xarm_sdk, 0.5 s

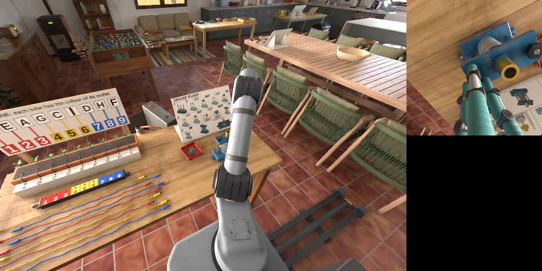R 539 -332 175, 0 0 -100, -29 96 0, 26. Camera 13 133 805, 64 -31 -70, -44 -90 0
arm.set_servo_cartesian([539.1, -331.6, 175.4, 179.8, 0.2, -163.4])
arm.set_gripper_position(170)

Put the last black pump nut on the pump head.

arm.set_servo_cartesian([538.9, -332.8, 175.3, 179.8, 0.1, -200.3])
arm.set_gripper_position(269)
